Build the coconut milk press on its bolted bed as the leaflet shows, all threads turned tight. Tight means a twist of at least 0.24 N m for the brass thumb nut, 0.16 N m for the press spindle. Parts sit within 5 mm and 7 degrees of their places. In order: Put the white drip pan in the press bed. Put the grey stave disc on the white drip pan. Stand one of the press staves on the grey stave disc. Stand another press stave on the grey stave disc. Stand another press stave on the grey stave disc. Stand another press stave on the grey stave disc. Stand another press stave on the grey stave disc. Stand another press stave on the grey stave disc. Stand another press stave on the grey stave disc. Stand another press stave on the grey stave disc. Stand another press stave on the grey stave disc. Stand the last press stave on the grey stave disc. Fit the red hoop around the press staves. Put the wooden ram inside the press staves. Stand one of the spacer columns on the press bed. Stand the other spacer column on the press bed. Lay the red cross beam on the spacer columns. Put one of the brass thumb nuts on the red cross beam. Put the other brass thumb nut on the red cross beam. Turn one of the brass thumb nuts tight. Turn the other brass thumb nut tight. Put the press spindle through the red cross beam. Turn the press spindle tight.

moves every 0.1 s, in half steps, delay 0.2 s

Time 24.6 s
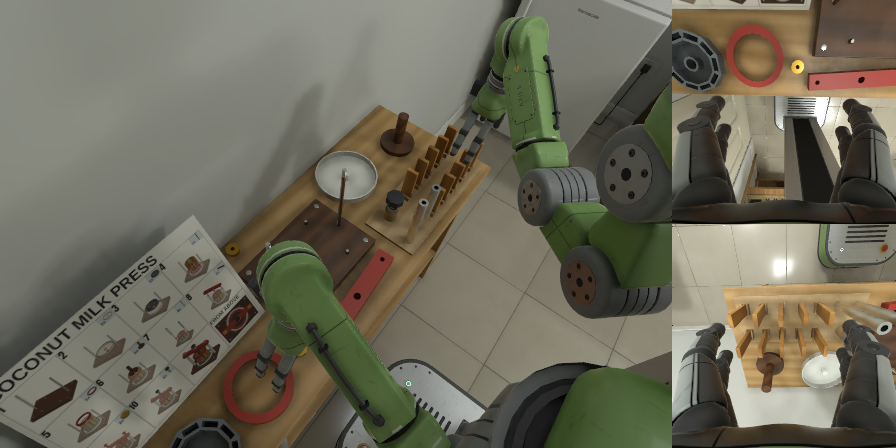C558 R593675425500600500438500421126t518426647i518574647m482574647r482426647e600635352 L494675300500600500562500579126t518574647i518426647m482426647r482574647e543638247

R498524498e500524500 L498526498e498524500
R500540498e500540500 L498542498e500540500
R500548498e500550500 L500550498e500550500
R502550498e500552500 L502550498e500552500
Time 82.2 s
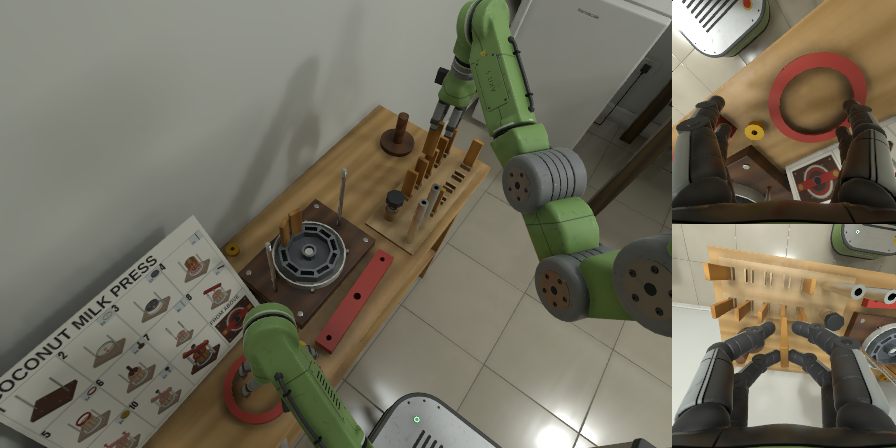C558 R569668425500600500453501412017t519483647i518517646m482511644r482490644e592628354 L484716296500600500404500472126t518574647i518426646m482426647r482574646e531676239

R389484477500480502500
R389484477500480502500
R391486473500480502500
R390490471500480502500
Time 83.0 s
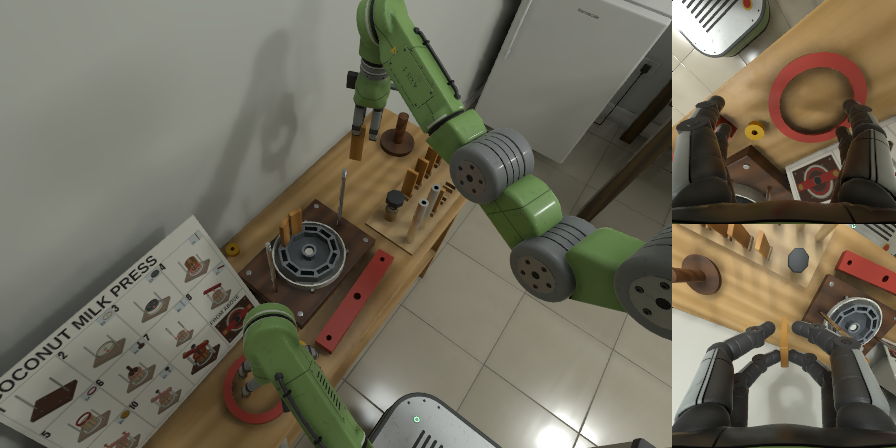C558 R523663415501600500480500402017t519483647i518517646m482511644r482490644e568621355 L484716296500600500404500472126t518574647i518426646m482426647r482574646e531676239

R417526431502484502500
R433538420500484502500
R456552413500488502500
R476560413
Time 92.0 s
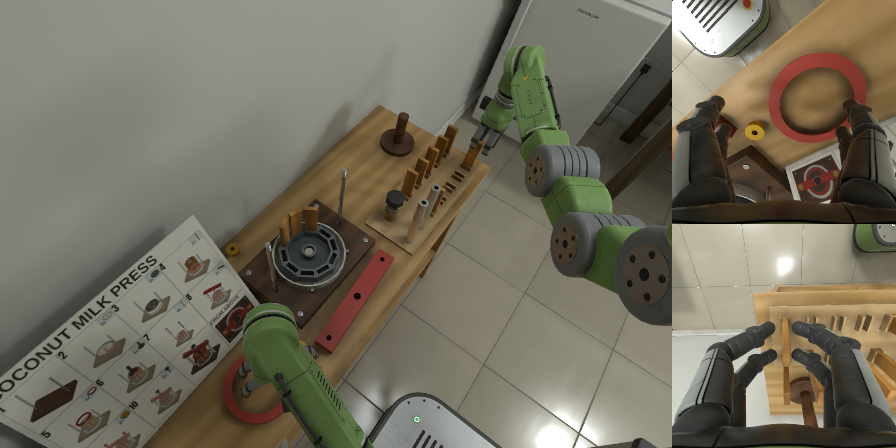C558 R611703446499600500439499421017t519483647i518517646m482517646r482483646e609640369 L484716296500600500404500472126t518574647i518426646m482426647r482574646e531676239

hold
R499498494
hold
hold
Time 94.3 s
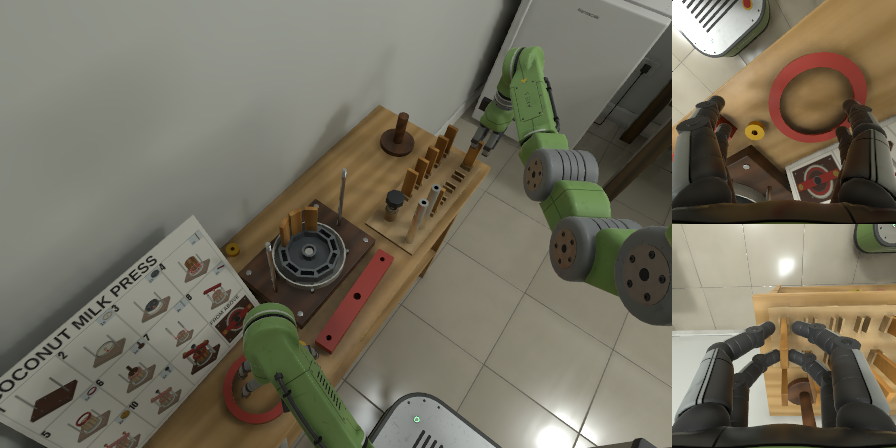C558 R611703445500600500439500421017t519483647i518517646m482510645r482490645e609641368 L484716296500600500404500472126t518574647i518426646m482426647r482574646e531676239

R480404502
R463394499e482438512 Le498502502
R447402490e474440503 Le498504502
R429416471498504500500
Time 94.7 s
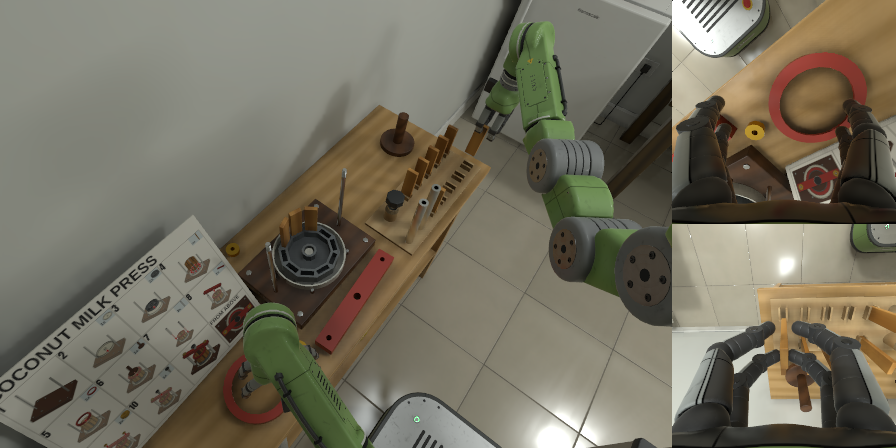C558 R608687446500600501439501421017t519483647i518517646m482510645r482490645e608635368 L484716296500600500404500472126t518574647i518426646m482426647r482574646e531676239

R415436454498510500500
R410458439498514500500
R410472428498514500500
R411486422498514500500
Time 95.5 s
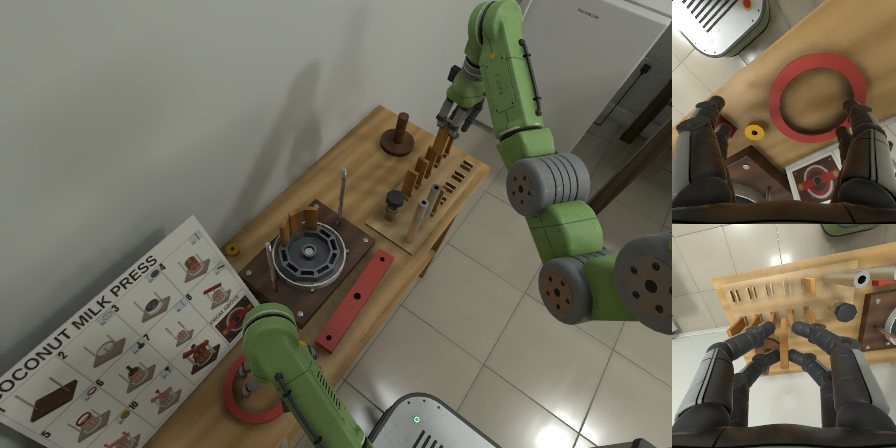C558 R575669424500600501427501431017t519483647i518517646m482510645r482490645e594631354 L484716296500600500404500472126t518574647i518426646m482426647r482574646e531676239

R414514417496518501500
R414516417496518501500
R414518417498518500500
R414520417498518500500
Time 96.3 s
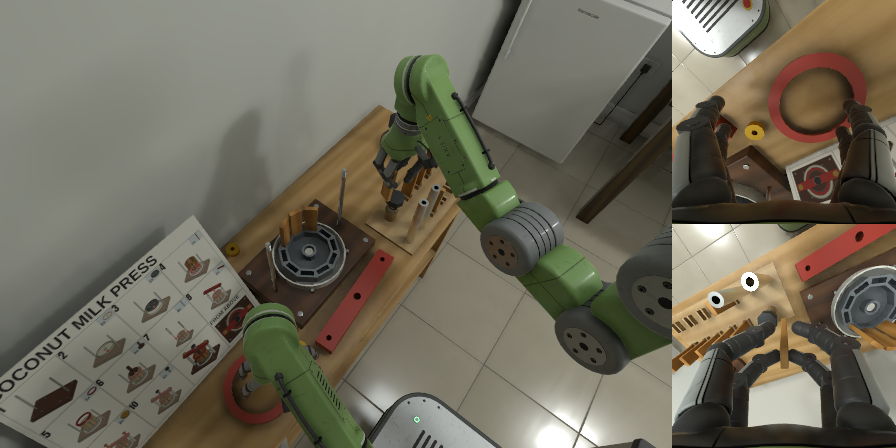C558 R540675391501600500412501452017t519483647i518517646m482510645r482490645e583640333 L484716296500600500404500472126t518574647i518426646m482426647r482574646e531676239

R410520430500516500500
R409518433500516502500
R405516435500514502500
R402514438498512502500
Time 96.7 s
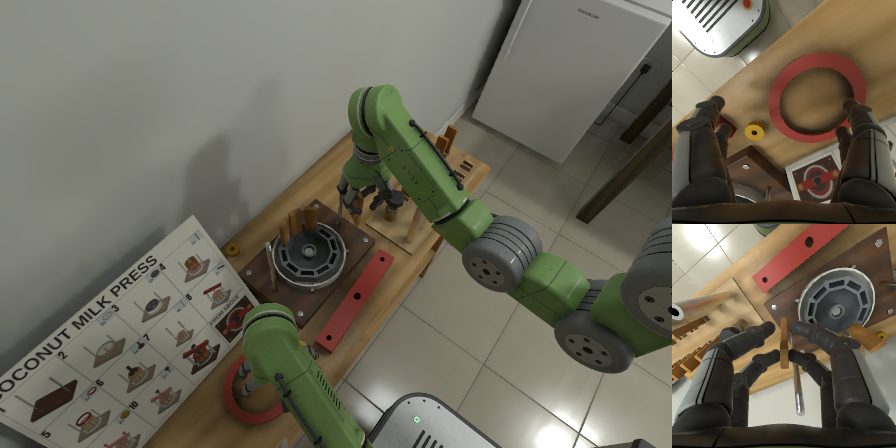C558 R521680376502600500407502463017t519483647i518517646m482510645r482490645e575644328 L484716296500600500404500472126t518574647i518426646m482426647r482574646e531676239

R401514442498512502500
R398512449
R398508457
R411504471
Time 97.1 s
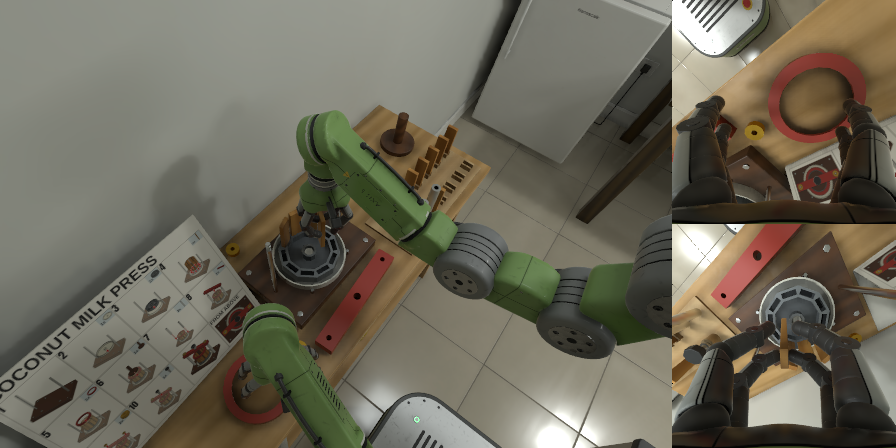C558 R501684364502600499404502472017t519483647i518517646m482510645r482490645e563647326 L484716296500600500404500472126t518574647i518426646m482426647r482574646e531676239

R429504482
R460510492
R483516497501500504500
R500514502
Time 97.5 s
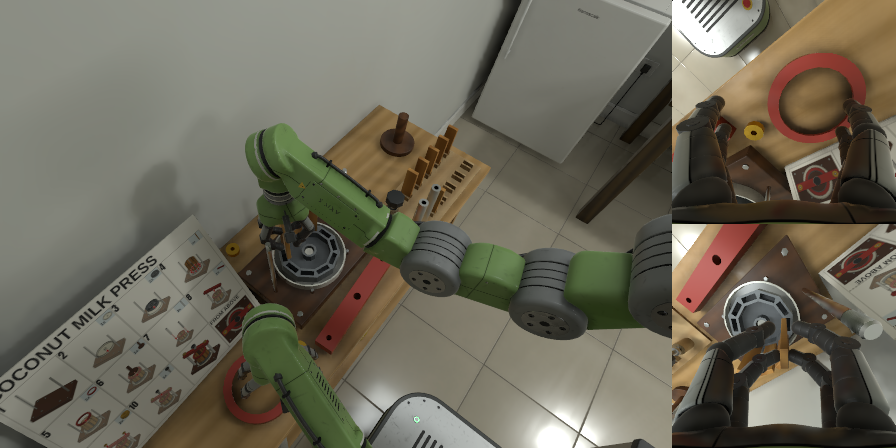C558 R483686358502600499404502472017t519483647i518517646m482510645r482490645e549646326 L484716296500600500404500472126t518574647i518426646m482426647r482574646e531677239

R502504502
hold
hold
hold
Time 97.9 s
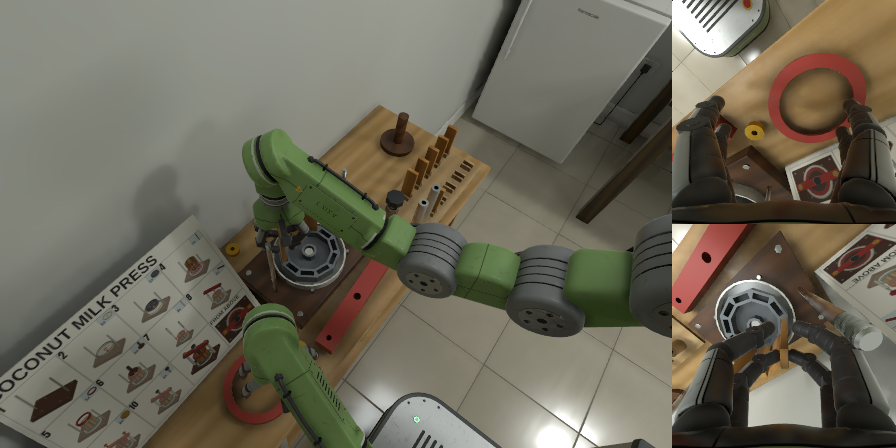C558 R482688358501600499404500472017t519483647i518517646m482510645r482490645e548648326 L484716296500600500404500472126t518574647i518426646m482426647r482574646e531677239

hold
hold
hold
R504498499
R506498501
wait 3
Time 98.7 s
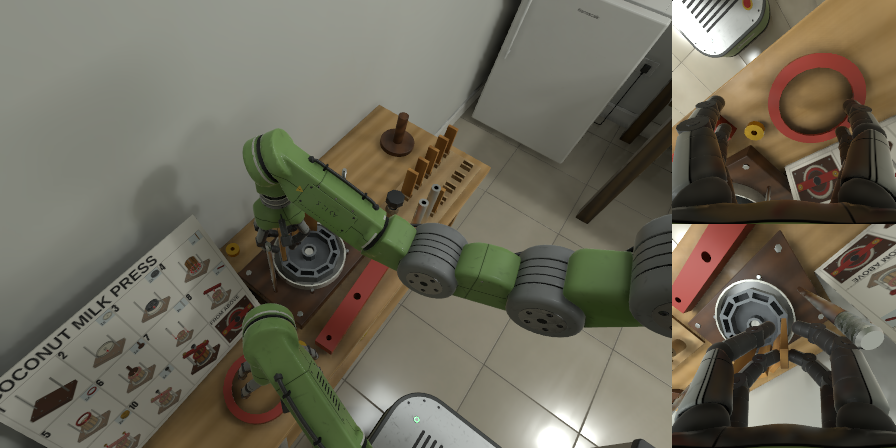C558 R482688358500600499404500472017t519483647i518517646m482510645r482490645e548648327 L484716296500600500404500472126t518574647i518426646m482426647r482574646e531677239

R504500501
R505500503
R507502503500502502500
R504506501
R504510499
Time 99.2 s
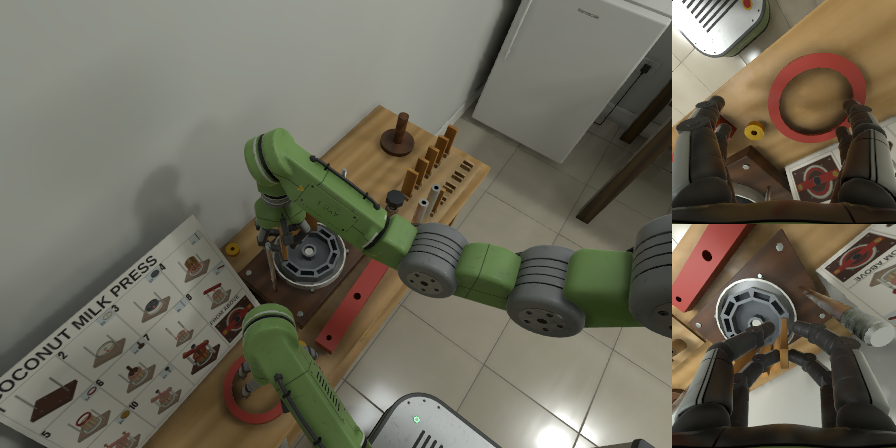C558 R482688359501600499404500472017t519483647i518517646m482510645r482490645e549648327 L484716296500600500404500472126t518574647i518426646m482426647r482574646e531677239

R502510500
R502510500
R502510500
R502508500
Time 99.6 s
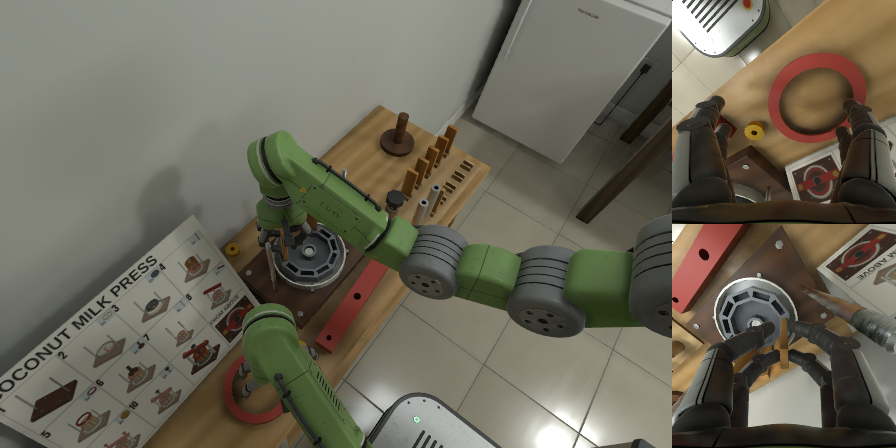C558 R483690359500600500404500473017t519483647i518517646m482510645r482490645e549650327 L484716296500600500404500472126t518574647i518426646m482426647r482574646e531677239

R504510497
R504510497
R502510500
R502508500
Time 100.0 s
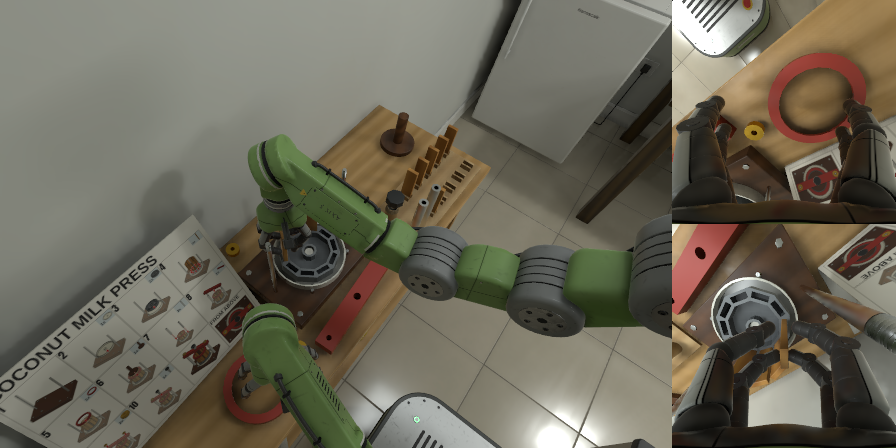C558 R483693359500600499404500473017t519483647i518517646m482510645r482490645e550651327 L484716296500600500404500472126t518574647i518426646m482426647r482574646e531677239

R502510498
R502508498
R502502500
hold
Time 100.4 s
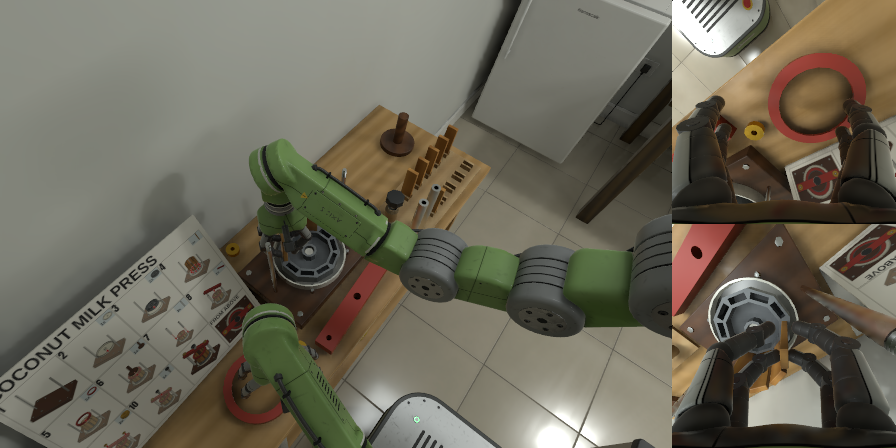C558 R483695359500600499404500473017t519483647i518517646m482510645r482490645e550652326 L484716296500600500404500472126t518574647i518426646m482426647r482574646e531677239

hold
Rm500508499r500492499
hold
Rm500508498r500492498
Rm500509500r500491500
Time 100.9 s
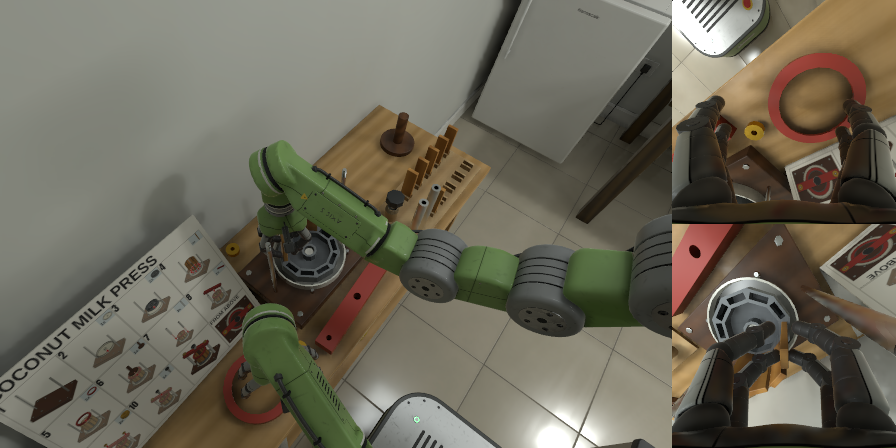C558 R483696359500600500404500473017t519483647i518517646m482513644r482487644e550652326 L484716296500600500404500472126t518574647i518426646m482426647r482574646e531677239

Rm500504502r500496502
Rm500501503r500499503
hold
hold
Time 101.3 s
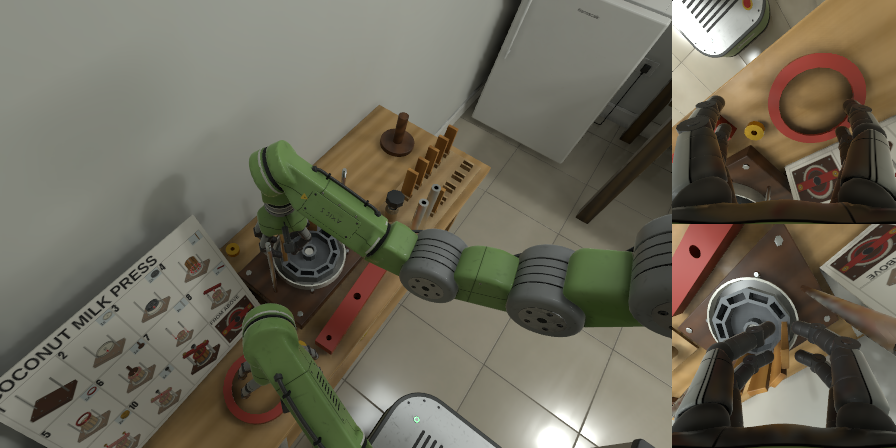C558 R483696359500600500404500473017t519483647i518517646m482521644r482479644e550652326 L484716296500600500404500472126t518574647i518426646m482426647r482574646e531677239

Rm500499501r500501501
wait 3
R506478499t500501500i500499500m500498500r500502500
R513458504t499500500i500501500m500497500r500503500
R540450514t500499500
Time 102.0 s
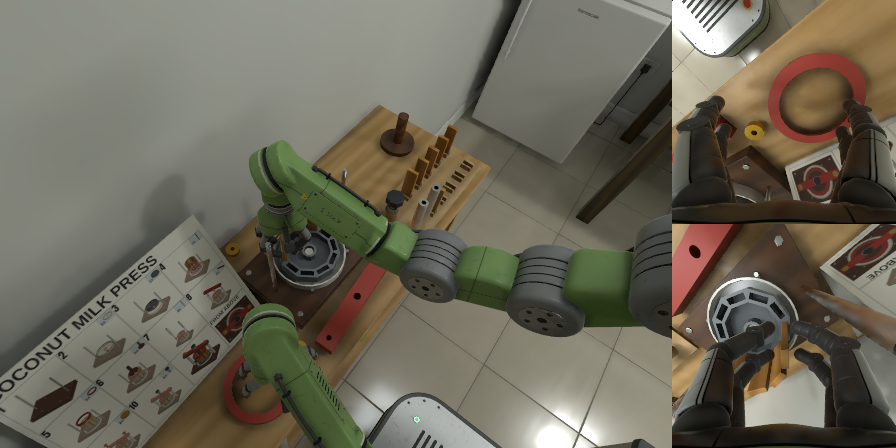C558 R483695359500600500404500473017t519483647i518517646m482520647r482480647e550652326 L484716296500600500404500472126t518574647i518426646m482426647r482574646e531677239

R570458525t500499500i500501500
R593472534
R602486541
R605500544504494499500
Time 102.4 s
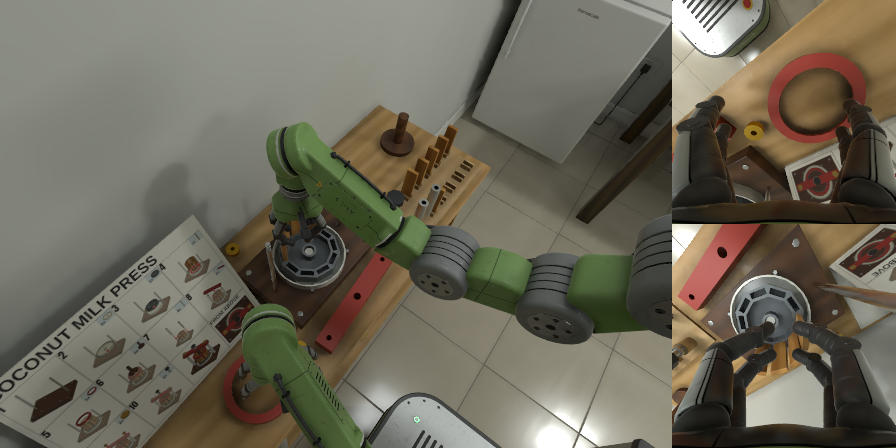C558 R492686363499600500404499473019t518483647i518517646m482517647r482483647e554651327 L484716296500600500404500472126t518574647i518426646m482426647r482574646e531677239

R604508548508488498500e576490491 Le498502502
R602516551510484500500e575500487
R597518554513480504500e569520488
R593522559517476505500e559538490
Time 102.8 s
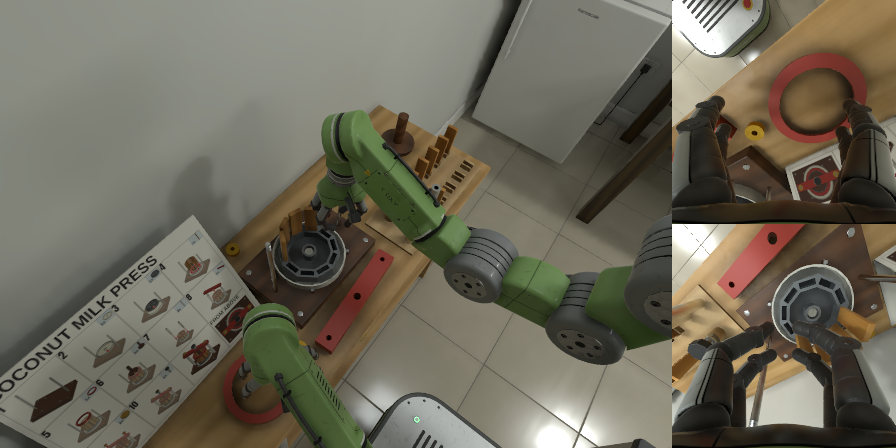C558 R513686373498600503406499467019t518483647i518517646m482517647r482483647e569652327 L484716296500600500404500472126t518574647i518426646m482426647r482574646e531677239

R589516568518474507500e554532493
R586508572518474507500
R581498578518474509500
R581490578518474509500
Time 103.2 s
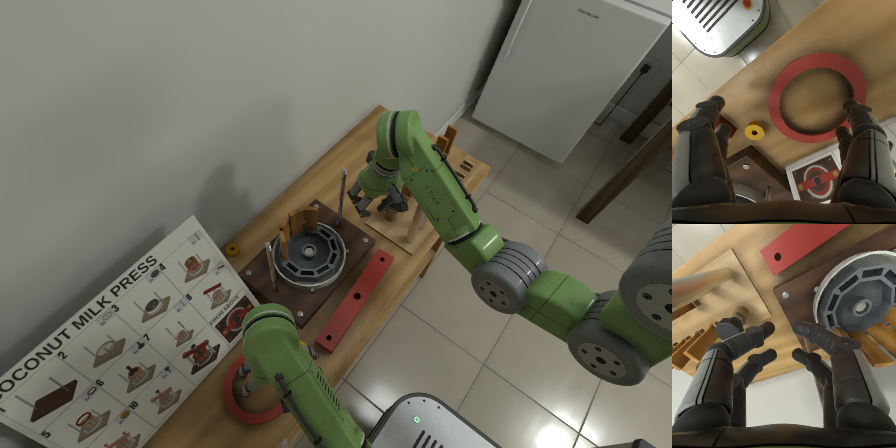C558 R532690386491599513413499451019t518483647i518517646m482517647r482483647e583657324 L484716296500600500404500472126t518574647i518426646m482426647r482574646e531677239

R581486576516472511500
R582488573516474511500
R584498571516474511500
R580524561515476511500
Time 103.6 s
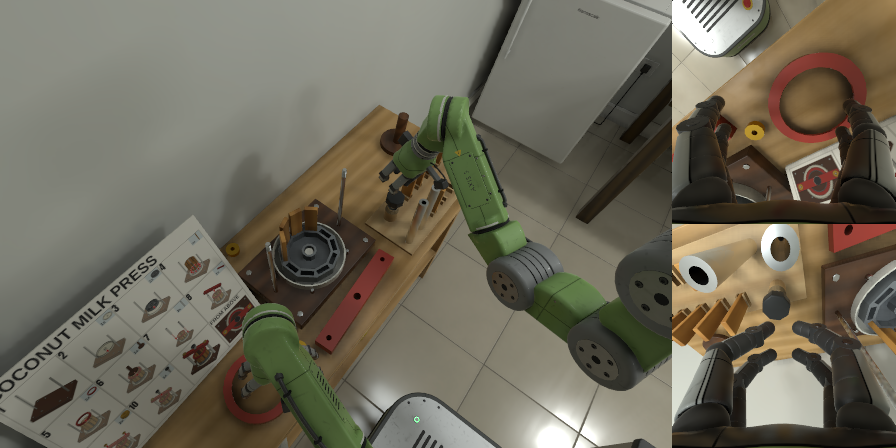C558 R548688403480596522424499435019t518483647i518517646m482517647r482483647e592660327 L484716296500600500404500472126t518574647i518426646m482426647r482574646e531677240

R569548549513480512500
R545562532510484508500
R523562514507488507500
R506554501505494503500
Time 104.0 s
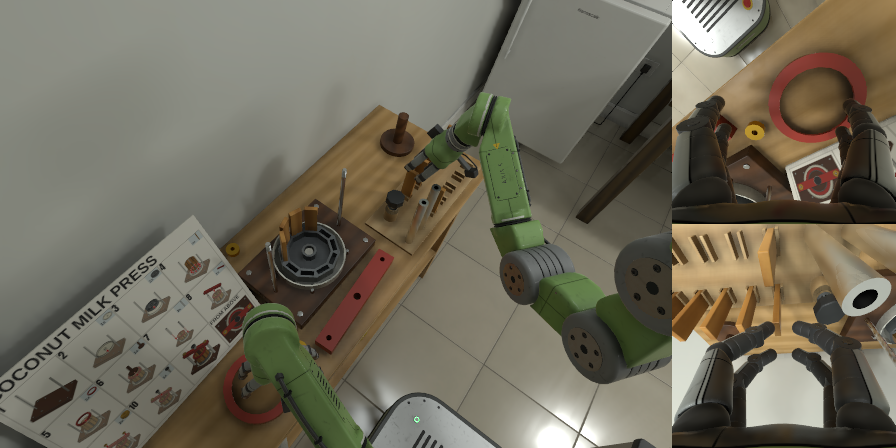C558 R563696417467591526437500423019t518483647i518517646m482517647r482483647e600665329 L484716296500600500404500472126t518574647i518426646m482426647r482574646e531677240

R499538496
R499518496
hold
hold
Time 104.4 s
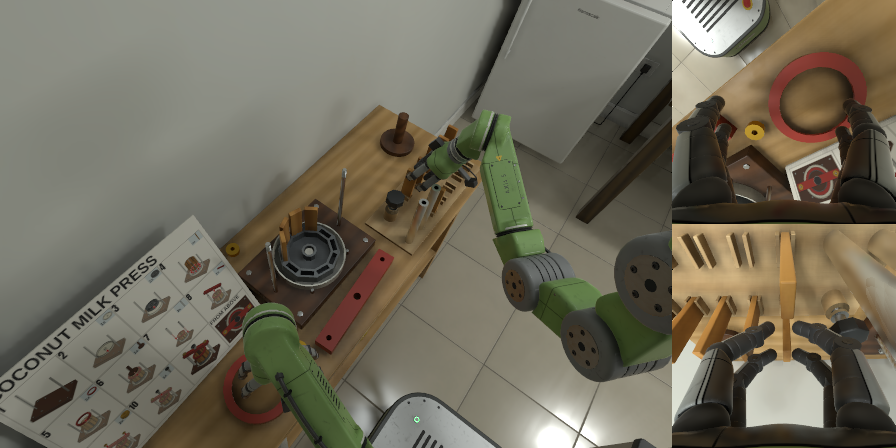C558 R564705417465590527439500421019t518483647i518517646m482517647r482483647e601668328 L484716296500600500404500472126t518574647i518426646m482426647r482574646e531677240

hold
hold
hold
R497498496
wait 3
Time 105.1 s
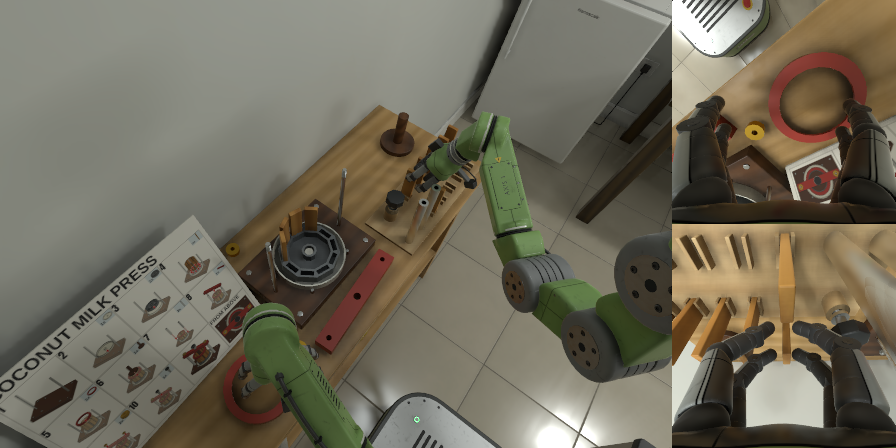C558 R564705417466590527439500421019t518483647i518517646m482517647r482483647e601668327 L484716296500600500404500472126t518574647i518426646m482426647r482574646e531677240

Rm500483493r500517493
hold
Rm500484492r500516492
Rm500484492r500516492
hold
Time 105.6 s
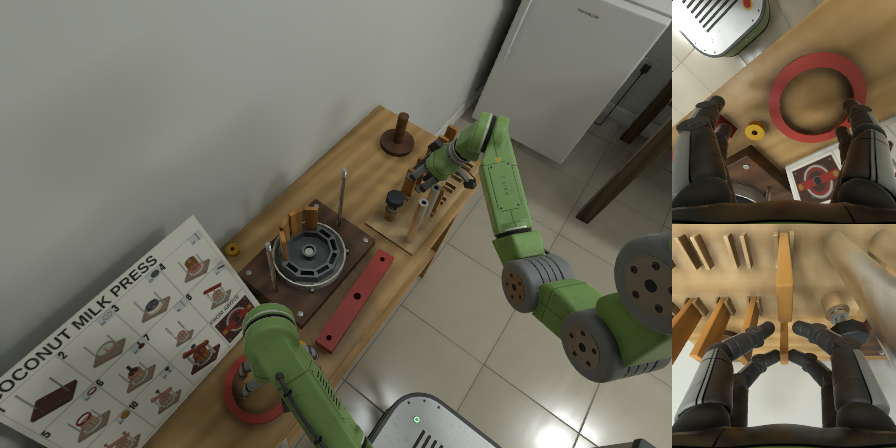C558 R564705417466590527439500421019t518483647i518517646m482511644r482489644e601668327 L484716296500600500404500472126t518574647i518426646m482426647r482574646e531677240

R499498496
hold
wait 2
R500476498
R496452499
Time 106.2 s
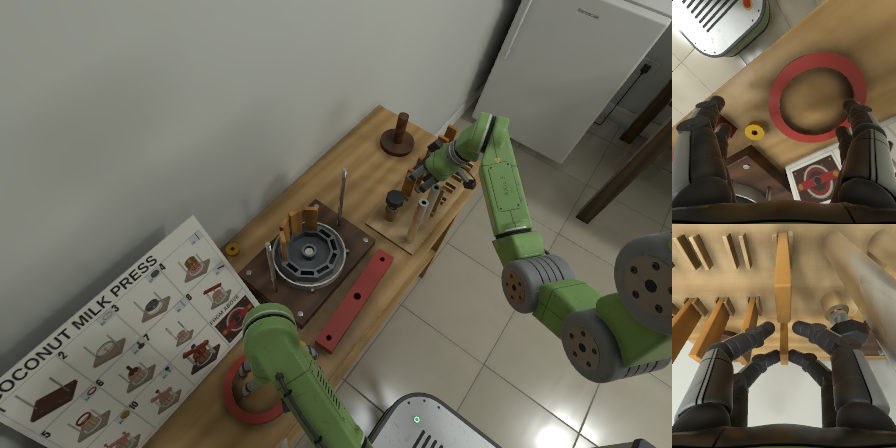C558 R564705417466590527439500421019t518483647i518517646m482510644r482490644e601668327 L484716296500600500404500472126t518574647i518426646m482426647r482574646e531677240

R473440506
R444444505
R420462488
R407480462
